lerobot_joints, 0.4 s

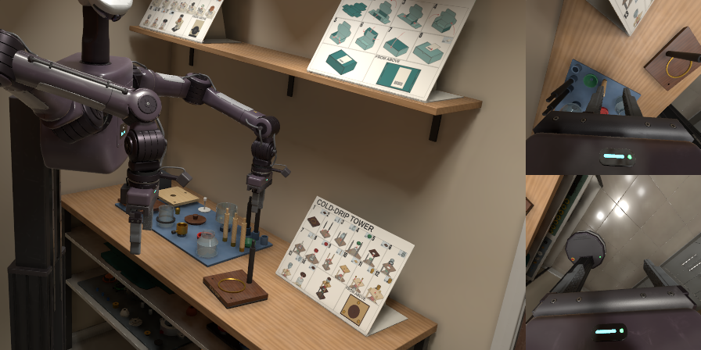R joints 30 129 -30 140 -67 25 125, 269 -396 416, 0 0 -100, 0 -100 0, 110. L joints 77 53 -94 78 -74 -5 93, 517 340 206, 0 -1 -100, -37 -93 1, 34. Torso joints 918. Base. Camera 502 -1574 997, 1 94 -33, 99 2 10
{"right_j1.pos": 30.5, "right_j2.pos": 129.0, "right_j3.pos": -30.2, "right_j4.pos": 139.6, "right_j5.pos": -67.3, "right_j6.pos": 25.5, "right_j7.pos": 124.5, "right_grip.pos": 100, "left_j1.pos": 76.5, "left_j2.pos": 52.6, "left_j3.pos": -93.9, "left_j4.pos": 77.9, "left_j5.pos": -73.8, "left_j6.pos": -4.5, "left_j7.pos": 93.4, "left_grip.pos": 31, "t1.pos": 918.0, "forward.pos": 0.0, "left.pos": 0.0, "turn_left.pos": 0.0}

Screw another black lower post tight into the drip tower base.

{"right_j1.pos": 30.4, "right_j2.pos": 129.0, "right_j3.pos": -30.1, "right_j4.pos": 139.5, "right_j5.pos": -67.3, "right_j6.pos": 25.5, "right_j7.pos": 124.5, "right_grip.pos": 100, "left_j1.pos": 74.9, "left_j2.pos": 57.4, "left_j3.pos": -92.7, "left_j4.pos": 66.0, "left_j5.pos": -72.3, "left_j6.pos": -1.3, "left_j7.pos": 88.7, "left_grip.pos": 31, "t1.pos": 918.0, "forward.pos": 0.0, "left.pos": -0.1, "turn_left.pos": 0.0}
